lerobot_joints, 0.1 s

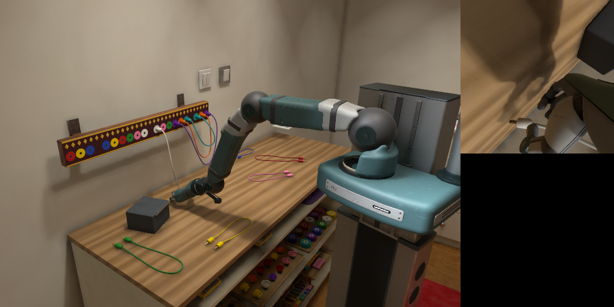R joints 74 82 75 -41 -96, 229 -702 831, -36 -89 -29, 90 -26 -34, 16, tips 17 25 106, 18 69 107, 6 44 74. Torso joints 757. Base. Camera 849 430 1506, -57 -73 -37, -79 61 0
{"j1.pos": 73.7, "j2.pos": 81.9, "j3.pos": 74.9, "j4.pos": -41.1, "j5.pos": -96.0, "grip.pos": 17, "thumb_x.pos": 16.8, "thumb_y.pos": 25.0, "thumb_z.pos": 106.1, "index_x.pos": 17.5, "index_y.pos": 69.0, "index_z.pos": 107.3, "middle_x.pos": 6.2, "middle_y.pos": 43.6, "middle_z.pos": 74.2, "t1.pos": 757.0, "forward.pos": 0.0, "left.pos": 0.0, "turn_left.pos": 0.0}

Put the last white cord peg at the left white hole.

{"j1.pos": 74.4, "j2.pos": 83.5, "j3.pos": 71.3, "j4.pos": -39.2, "j5.pos": -96.1, "grip.pos": 17, "thumb_x.pos": 16.7, "thumb_y.pos": 25.0, "thumb_z.pos": 106.1, "index_x.pos": 17.5, "index_y.pos": 69.0, "index_z.pos": 107.2, "middle_x.pos": 6.1, "middle_y.pos": 42.7, "middle_z.pos": 74.5, "t1.pos": 757.0, "forward.pos": 0.1, "left.pos": 0.0, "turn_left.pos": 0.0}
